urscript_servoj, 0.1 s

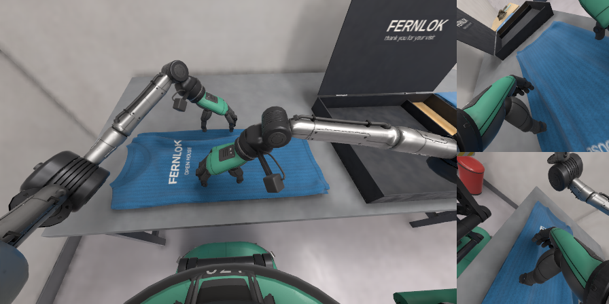R joints 79 48 -85 129 81 -54 -13, 328 2 63, 0 0 -100, -1 100 0, 81, tips 15 -1 124, 21 95 125, 4 95 125, -12 95 122, -27 95 107. L joints 60 20 -45 80 75 -83 -47, 535 12 61, -1 1 -100, -2 100 1, 81, tips 15 1 124, 21 -94 126, 4 -94 125, -13 -95 122, -28 -96 107. Torso joints 221. Base. Camera 145 -4 460, 58 -3 -81, -5 -100 1
servoj([1.3718, 0.8447, -1.4864, 2.2506, 1.4074, -0.9431, -0.2266]) # right
rq_move(40) # right
set_thumb([0.015, -0.001, 0.124]) # right
set_index([0.021, 0.095, 0.125]) # right
set_middle([0.004, 0.095, 0.125]) # right
set_ring([-0.012, 0.095, 0.122]) # right
set_little([-0.027, 0.095, 0.107]) # right
servoj([1.0532, 0.3430, -0.7892, 1.3994, 1.3092, -1.4458, -0.8209]) # left
rq_move(41) # left
set_thumb([0.015, 0.001, 0.124]) # left
set_index([0.021, -0.094, 0.126]) # left
set_middle([0.004, -0.094, 0.125]) # left
set_ring([-0.013, -0.095, 0.122]) # left
set_little([-0.028, -0.096, 0.107]) # left
set_torso([0.221])
set_base([0.000, 0.000, 0.0000])

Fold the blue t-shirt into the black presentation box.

servoj([1.3448, 0.8403, -1.5050, 2.2323, 1.3761, -0.9209, -0.2402]) # right
rq_move(41) # right
set_index([0.021, 0.094, 0.125]) # right
set_middle([0.004, 0.094, 0.125]) # right
set_little([-0.028, 0.096, 0.107]) # right
servoj([1.0301, 0.3427, -0.7940, 1.3920, 1.3017, -1.4219, -0.8394]) # left
set_middle([0.004, -0.095, 0.125]) # left
